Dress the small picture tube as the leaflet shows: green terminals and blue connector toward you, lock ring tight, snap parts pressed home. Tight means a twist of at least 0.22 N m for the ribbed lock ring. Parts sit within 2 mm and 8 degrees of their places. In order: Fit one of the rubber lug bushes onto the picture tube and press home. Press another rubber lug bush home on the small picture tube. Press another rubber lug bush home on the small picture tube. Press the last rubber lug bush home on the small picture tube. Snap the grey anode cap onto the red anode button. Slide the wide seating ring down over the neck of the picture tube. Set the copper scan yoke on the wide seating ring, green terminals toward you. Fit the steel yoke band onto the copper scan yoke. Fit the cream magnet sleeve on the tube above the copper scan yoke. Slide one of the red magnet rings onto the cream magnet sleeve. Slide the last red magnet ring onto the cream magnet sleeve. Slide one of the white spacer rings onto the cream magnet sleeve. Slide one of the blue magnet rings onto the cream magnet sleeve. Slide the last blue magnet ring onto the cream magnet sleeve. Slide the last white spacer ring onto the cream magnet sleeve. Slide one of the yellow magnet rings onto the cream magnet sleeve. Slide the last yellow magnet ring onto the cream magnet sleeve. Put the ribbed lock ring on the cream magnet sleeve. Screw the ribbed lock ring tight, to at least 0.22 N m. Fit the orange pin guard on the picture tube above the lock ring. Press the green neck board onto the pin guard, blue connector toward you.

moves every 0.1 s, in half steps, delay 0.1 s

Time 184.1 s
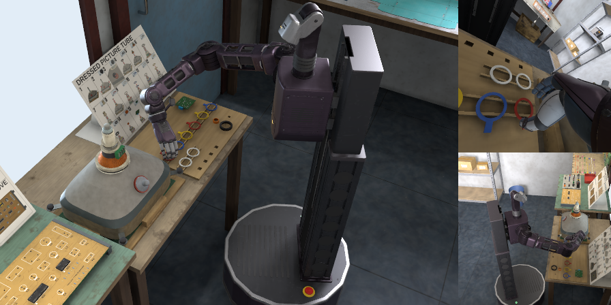C544 R459829592498600496554498416052t513507604i518571605m503572605r490572602l477574592e494769651

hold
R501510498
R503522499
R503528499
R501524498
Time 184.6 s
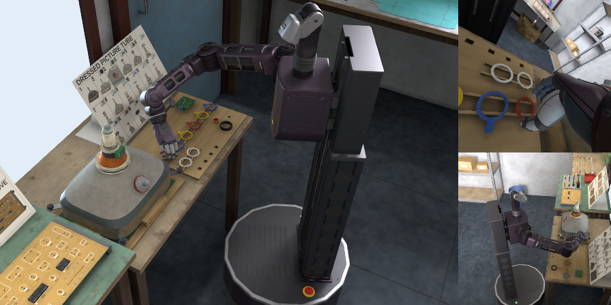C544 R459832592498600496554498416052t513507604i518571605m503572605r490572602l477574592e494770651

R501518498
R501510498
hold
hold
R503500499
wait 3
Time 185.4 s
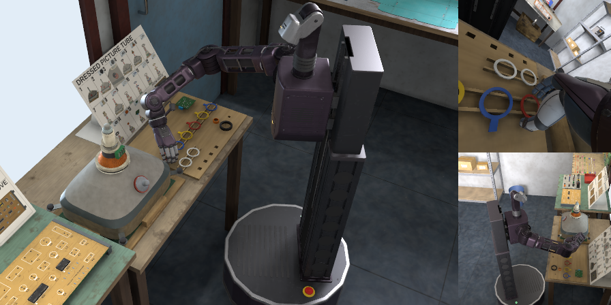C544 R459835592498600496554498416052t513507604i518571605m503572605r490572602l477574592e494772650

R501500498t500506500i500495500m500495500r500495500l500496500
hold
R503500497t500506500i500495500m500495500r500495500
R503500497t500505500i500495500m500495500r500495500l500497499
Rt500499500i500495500m500495500r500495500l500496500
Rt500502500i500499500m500499500r500495500l500494500
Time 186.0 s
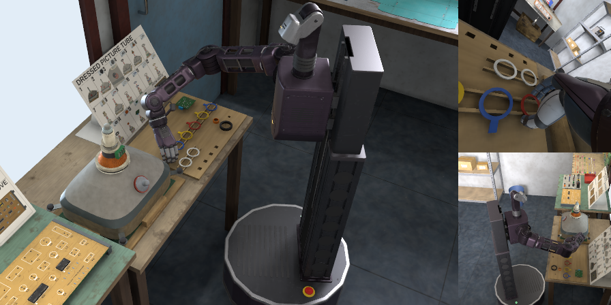C544 R459835592498600496554498416042t513512604i518566605m503566606r490565602l477568592e494773650

Rt500505500i500499500r500497500
Rt500507500i500499500m500500499l500496500
hold
Rm500498499
Ri499497500
hold
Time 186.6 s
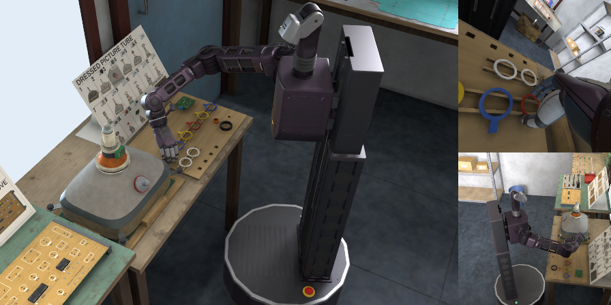C544 R459835592498600496554498416041t512513605i518566606m503567605r490563602l477562592e494773650

hold
R501496498
R501492498
R501484498r500498500
R501474498
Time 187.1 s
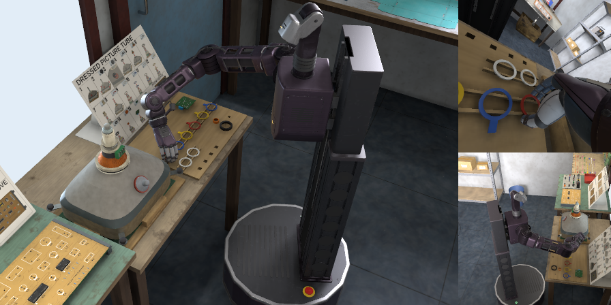C544 R459834592498600496554498416041t512512605i517566606m503567605r490562602l477562592e494772650

R499462497500504500500e496474509
R496448494500510500500
R492436488501520498500
R489424480500528500500
R484414473500536500500
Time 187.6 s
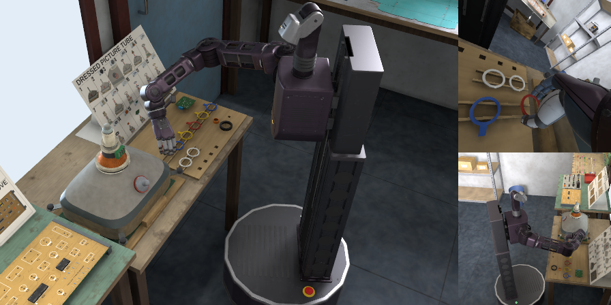C544 R457821590498600497544498410041t512512605i517566606m503567605r490560602l477562592e494765653

R479406469500540500500
R477404463500542500500e492442503
R475404463500544500500
R474406460500544500500
R471406457498544499500
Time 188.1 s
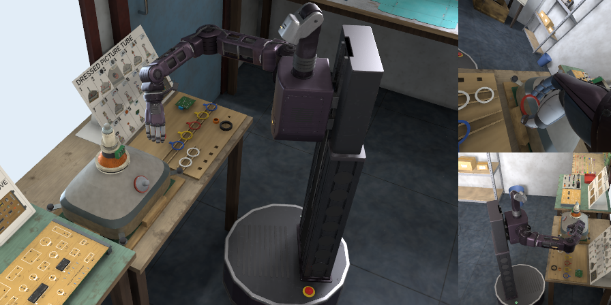C544 R452801583497600498515498401041t512512605i517566606m503567605r490560602l477562592e493755654

R469410456500542500500
R469410456500544500500e490432474
R468412453500544500500
R466412452499544502500
R464412449499542502500
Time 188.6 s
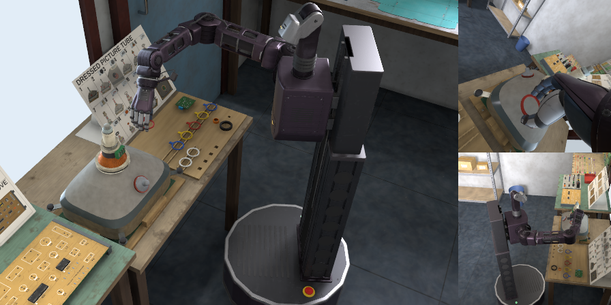C544 R444780573497600499479498402041t512512605i517566606m503567605r490560602l477562592e490740649

R464416449500542500500
R463418444500544500500
R462422444500544500500e499436429
R459424440499544502500
R456428437499542502500
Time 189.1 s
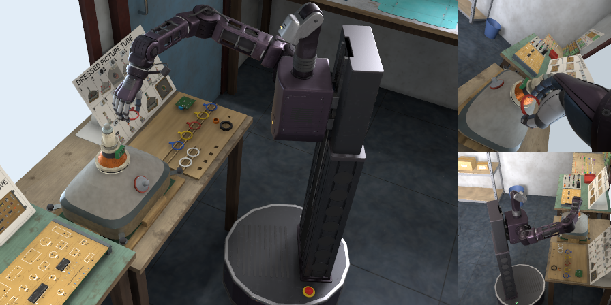C544 R434759559497600500443498418041t512512605i517566606m503567605r490560602l477562592e488722631

R453436433501542503500
R452446431501542503500
R455468434501538503500
R460492443500530500500
R471516461500520500500
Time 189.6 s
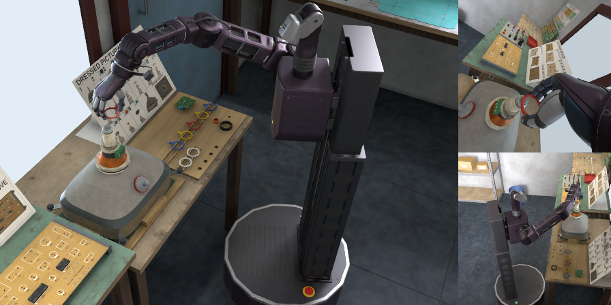C544 R423748545497600501422498438041t512512605i517566606m503567605r490560602l477562592e489718609

R486528478e496528465
R494524493501504503500e493520495
Re495514502
hold
hold
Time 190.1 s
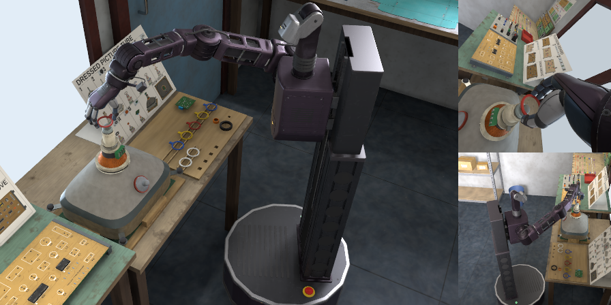C544 R420752541496600502417498444041t512512605i517566606m503567605r490560602l477562592e488723599

hold
hold
hold
R504500500
hold
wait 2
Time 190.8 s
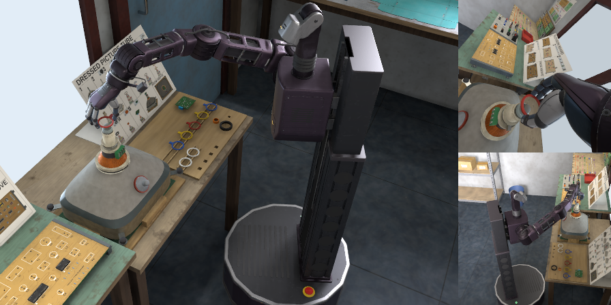C544 R420753542496600502418498443041t512512605i517566606m503567605r490560602l477562592e488723600

R504512502495500496500
R505526502492500492500
R503536503
R502536501
R503532499
R503528499
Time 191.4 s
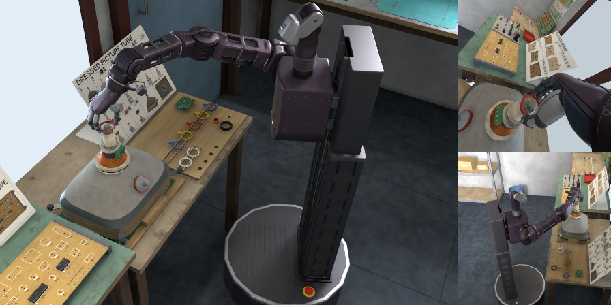C544 R421759542500600498418499443041t512512605i517566606m503567605r490560602l477562592e487726603

R503530499
R503534499
R503540499
R503538499
R502528501
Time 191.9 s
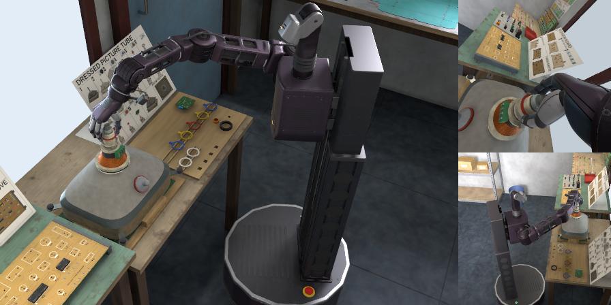C544 R421768542500600498418499443041t512512605i517566606m503567605r490560602l477562592e485731606

R503516499
R503506499
hold
hold
Rt500502500i500499500m500499501
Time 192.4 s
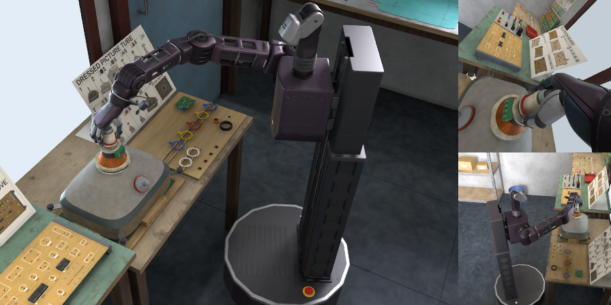C544 R421771542500600498417499444041t512512605i517566606m503567605r490560602l477562592e485732606

Rt500501500i500500501m500500501
Rt500498500i500502500m500502500r500502500l500502500
Rt500496500i500504500m500504499r500505500l500505500
Rt500494500i500505499m500506499r500511500l500509500
Rt500495500m500504500
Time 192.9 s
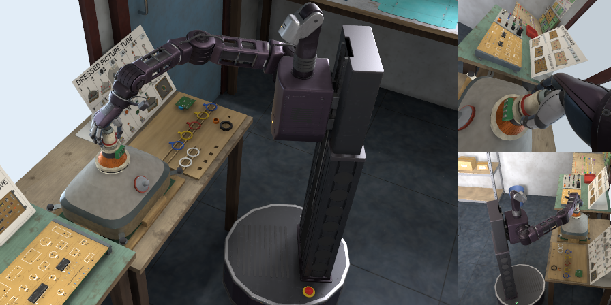C544 R421771542500600498417499443049t512509605i517570606m503570605r490565602l477567592e485732606

Rt500497499m500501500l501504500
Rt500499500l500503500
Rt500501500i500499500
Rl500502500
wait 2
R503490499
R503476499
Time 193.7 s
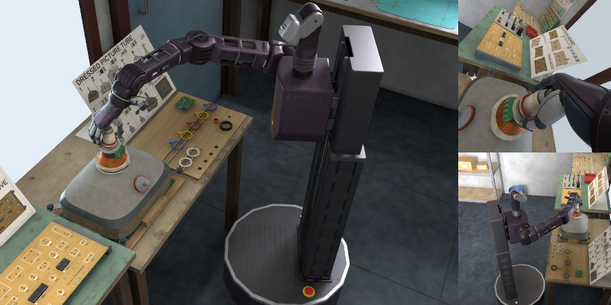C544 R421771542500600498418499443052t512507605i517571605m503572605r490571602l477574592e485732606

R503458499
R503440499
R507426505500498500500
R513412515500494500500
R529426539500486500500
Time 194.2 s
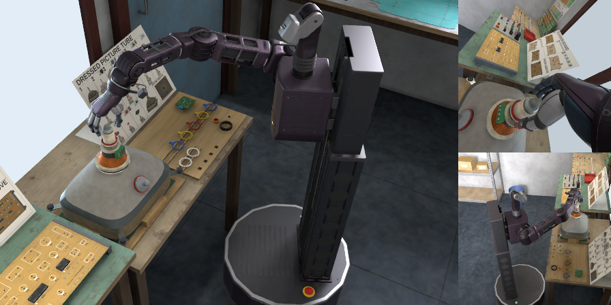C544 R422756543500600498418499442052t512507605i517571605m503572605r490571602l477574592e486725605

R546456569500474500500
R560494592500464500500
R565518601500460500500e509516646
R565534599500460500500e516526636
R565544595502460501500
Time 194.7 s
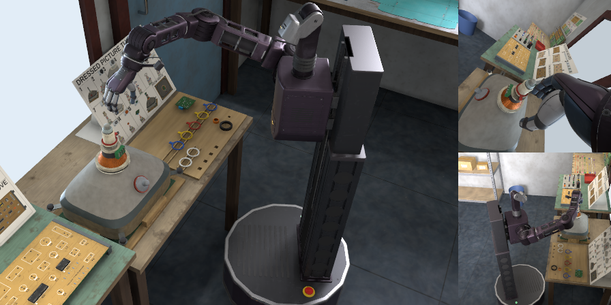C544 R433753561499600498434498425052t512507605i517571605m503572605r490572602l477574592e487724627

R565552590502460501500
R563558589500460500500
R560560588501460498500
R560564588501460498500
R559568583501460498500e546552579
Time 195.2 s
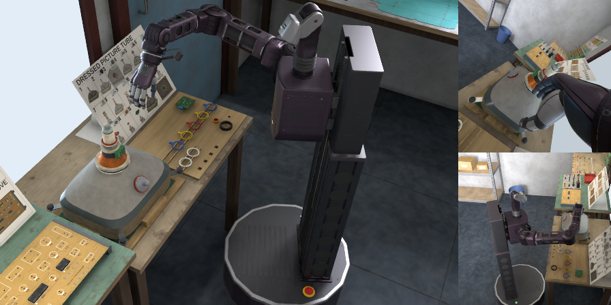C544 R447765582498600498461498408052t512507605i517571605m503572605r490572602l477574592e494735654

R558572582500460500500
R556574580500460500500
R555578579502460501500
R554580576502462501500
R553580574502462501500
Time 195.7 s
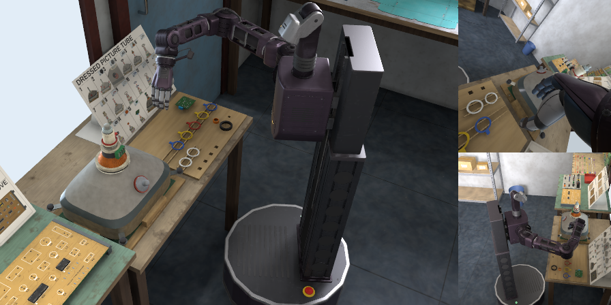C544 R460782602498600498492498400052t512507605i517571605m503572605r490572602l477574592e505747671

R551582573500460500500
R549584572500460500500e543534530
R546588569500460500500e542526528
R545588566500462500500
R542590563500462500500e528522515
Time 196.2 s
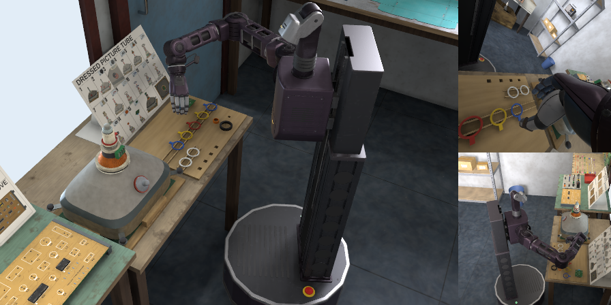C544 R471802619498600497525497403052t512507605i517571605m503572605r490572602l477574592e517756680

R539592559502462501500e520520509
R535588550502464501500e513510506
R527578538502470501500e503512499
R519566526500478500500e497510497
R513552515500486500500
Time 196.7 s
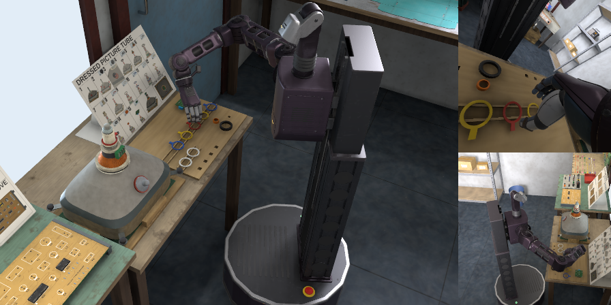C544 R480824632498600496552497415052t512507605i517571605m503572605r490572602l477574592e521761682

R506534507
R504514502
hold
R501500498
hold
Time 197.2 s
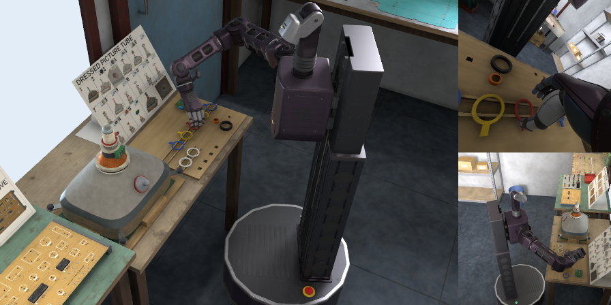C544 R481829634499600496554497416052t512507605i517571605m503572605r490572602l477574592e521763681

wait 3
R501498498
hold
hold
R499510497
R499522497502502501500
R501528498
R501524498
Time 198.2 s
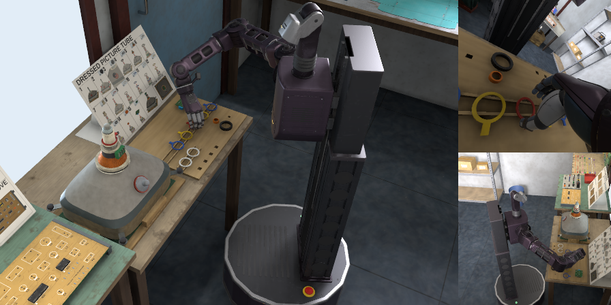C544 R480832633498600497553498416052t512507605i517571605m503572605r490572602l477574592e520764680

R501516498
R501512498
hold
hold
hold
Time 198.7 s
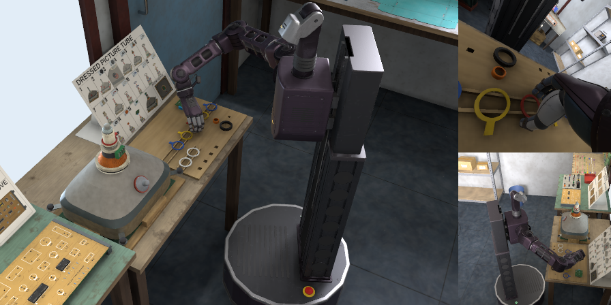C544 R480835633498600497553498416052t512507605i517571605m503572605r490572602l477574592e520765680

Rt500504500i500495500m501495500r500495500l500496500
hold
Rt500504500i500495500r500495500
Rt500504500i500495500m500495500r499500500l500497500
Rt500504500i500495500m500495500r500502500l500496500
Rt500499500i501500500
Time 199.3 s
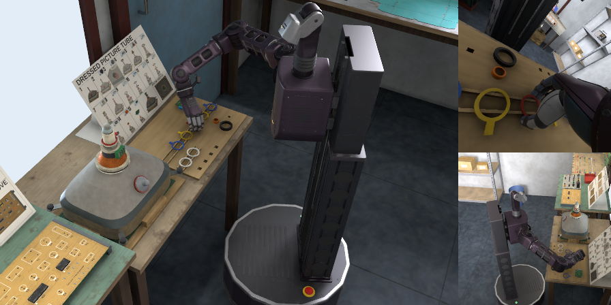C544 R480835633498600497553498416042t512510605i517565606m504565605r489569602l477567592e520765680

Rt500504500i500499500m500501500r500499500l500494500
Rt500506500m500501500r500499500
Ri500497500
Rm500498499
Ri500496499l500499500
hold
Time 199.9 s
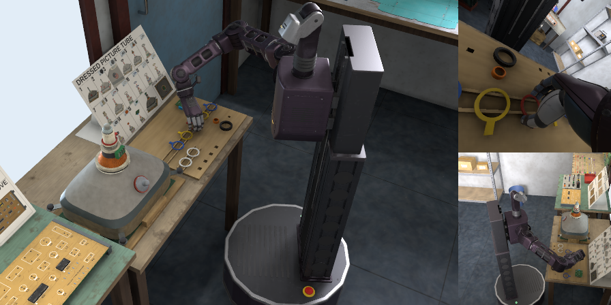C544 R480835633498600497553498415041t512512605i518565606m504566605r490568602l477562592e520765680

Rm500498500
hold
R501498498
R501494498
R501486498
R501478498
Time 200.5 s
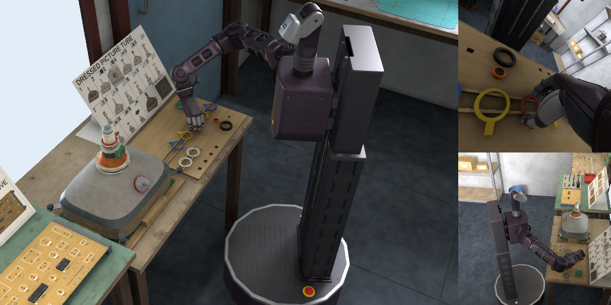C544 R480835633498600497553498415041t512511605i518565605m503566605r490568602l477561592e520765680

R500468496
R496458489500504500500
R489444480500512500500
R482428468500522500500
R473416453500530500500e491466500
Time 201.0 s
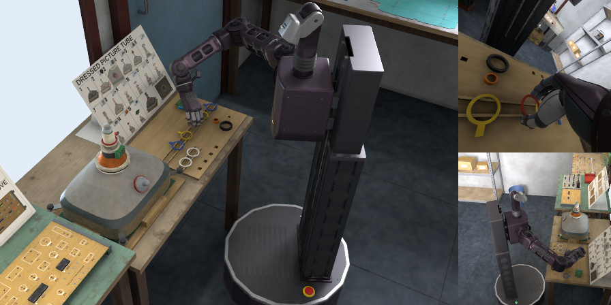C544 R479825631498600497549498413041t512511605i518565605m503566605r490568602l477561592e520761681

R463410440500536500500
R458408431500538500500
R457410429500540500500
R454410427500540500500
R453412424500540500500
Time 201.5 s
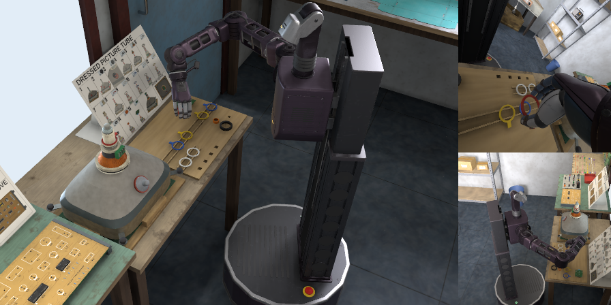C544 R471806618497600498525499403041t512511605i518565605m503566605r490568602l477561592e516755680

R452416422498540499500
R452418420497540501500
R451420419499540502500e454446456
R451422419499540502500e455438449
R447424417500540500500
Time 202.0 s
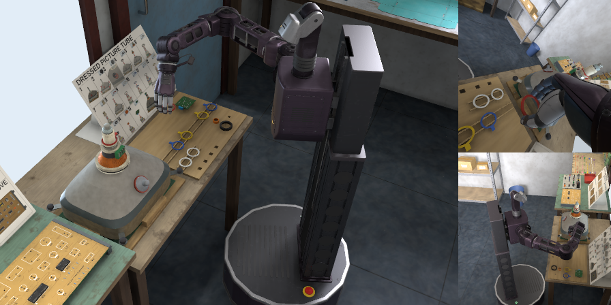C544 R459786600497600498492498400041t512511605i518565605m503566605r490568602l477561592e506745671

R448424416500540500500
R446426415500540500500
R447428413499540502500
R448432411499540502500
R448434411499540502500e472442406
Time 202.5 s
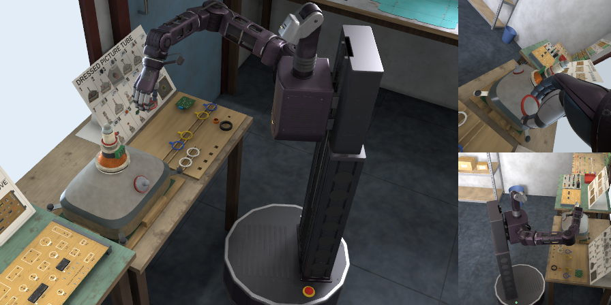C544 R444767579497600500457499410041t512511605i518565605m503566605r490568602l477561592e493729651

R444436409499540502500e475444395
R442440409499540502500e480450386
R441446406499540502500
R442452404502540501500
R444464409502538501500
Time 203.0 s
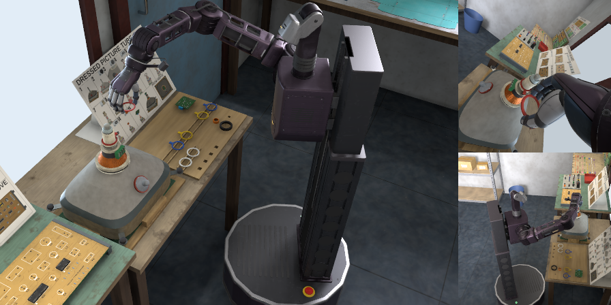C544 R431753557497600500430498428041t512511605i518565605m503566605r490568602l477561592e489718622

R450480416501532503500
R462502437499524502500
R476520461499514502500
R488524482
hold
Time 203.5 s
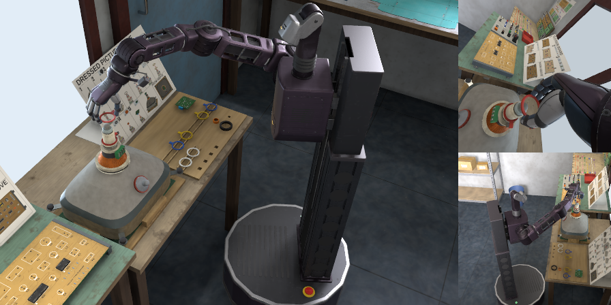C544 R421750542498600501417499444041t512511605i518565605m503566605r490568602l477561592e489721600

R501504498
hold
hold
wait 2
R504500502
hold
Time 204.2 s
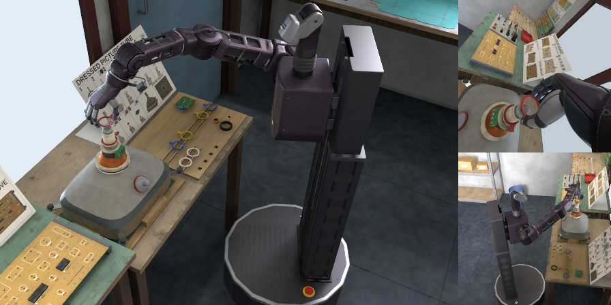C544 R421752542497600501417498444041t512511605i518565605m503566605r490568602l477561592e489722600

hold
hold
R503514499505500502500
R503530497510500502500
R503538497e492522503
R503536497e489528510
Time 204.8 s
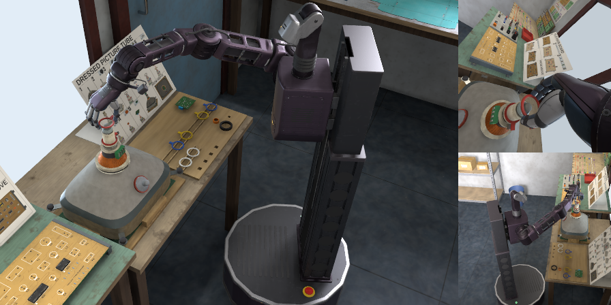C544 R421755542496600504417499444041t512511605i518565605m503566605r490568602l477561592e488722600

R503530499502500501500
R502526501
R503528499
R503532499
R503536499
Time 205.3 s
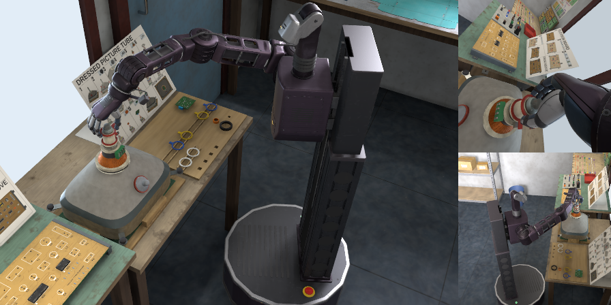C544 R421763542496600506417500444041t512511605i518565605m503566605r490568602l477561592e486727602

R502536501e491528511
R503526499e492526508
R502516501
hold
R503502499
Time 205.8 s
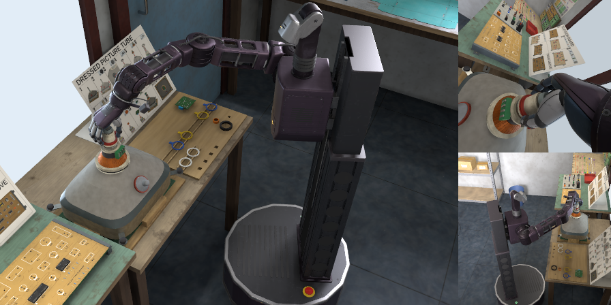C544 R421770542496600506417500444041t512511605i518565605m503566605r490568602l477561592e485732604

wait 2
Rt500503500i500499500m500499500
Rt500501500i500501500m500501500
Rt500498500i500502500m500502500r500502500l500502500
Rt500496500i500504500m500505500r500505500l500505500
Rt500495500i500504500r500504500l500505500
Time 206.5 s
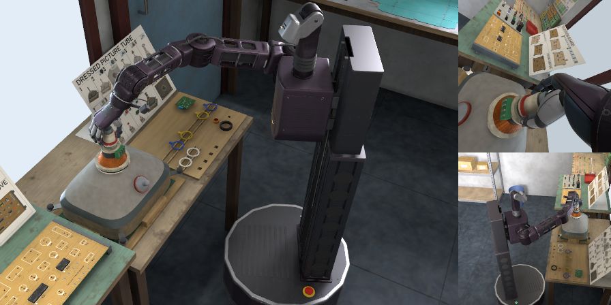C544 R421770542496600506417500444044t512510605i518566605m503567605r490569602l477562592e485732604

R503498499i500504500m500504500l500508500
Rt500498500i500503500l500508500
hold
Rt500501499
hold
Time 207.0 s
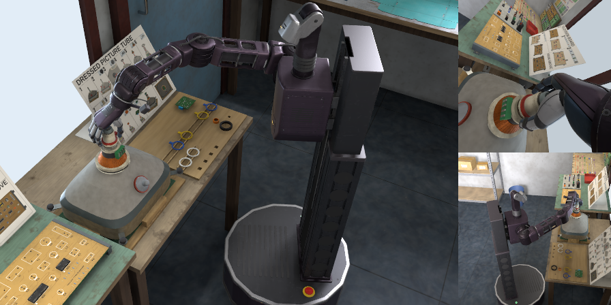C544 R421770542496600506417500444051t512507604i518571605m503572605r490572602l477573592e485732604

hold
R503498499
R503490499
R503476499
R501456498
R501436498
R508418506500496500500
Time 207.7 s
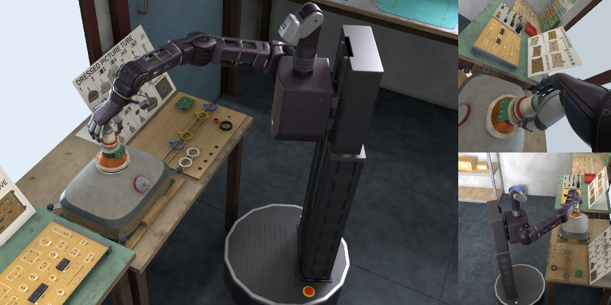C544 R421763542496600506417500444051t512507604i518571605m503572605r490572602l477573592e486729602

R520408513500490500500
R539422530500480500500
R564458548500468500500e502472604
R579500564498460499500
R586532569498456499500
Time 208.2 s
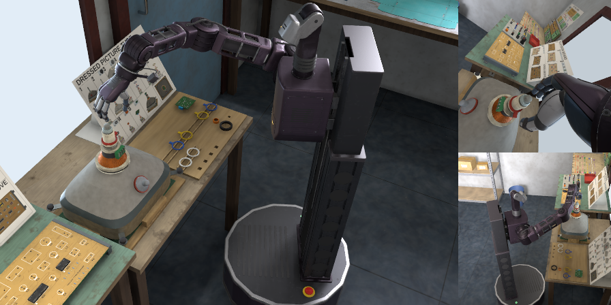C544 R431749550494600505429499429051t512507604i518571605m503572605r490572602l477573592e487722618

R581554564499456497500
R575568557499456497500
R570578553499456497500
R566584549499456497500
R563590545499456497500e515564570
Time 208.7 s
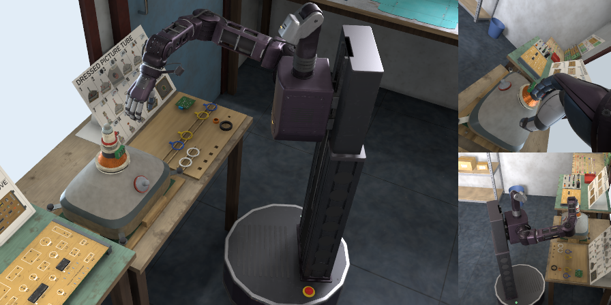C544 R448765564493600501458498409051t512507604i518571605m503572605r490572602l477573592e489734643

R559594544499456497500e517564560
R556596540501456498500e519564552
R553598539501456498500e519568546
R550598535499456497500e521566538
R548602534499456497500
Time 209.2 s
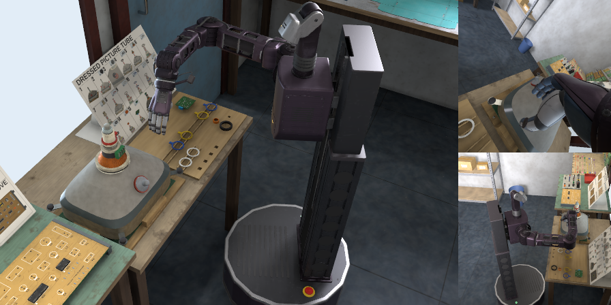C544 R460785573494600499489498401051t512507604i518571605m503572605r490572602l477573592e492746654

R544602533501456498500
R543604532501456498500
R538604528501456498500
R536604527501456498500
R530596522501460498500e511548496
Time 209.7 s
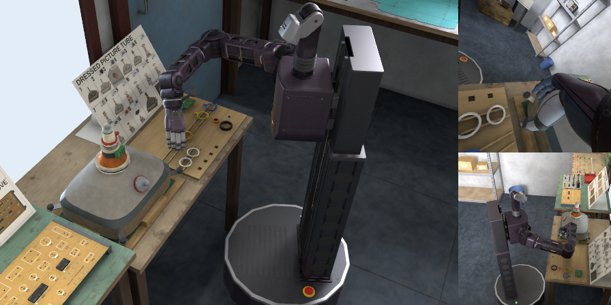C544 R469810581496600497525498403051t512507604i518571605m503572605r490572602l477573592e497762660

R523586517501466498500e506538492
R517572510500474500500
R513556506500484500500
R505536502
hold
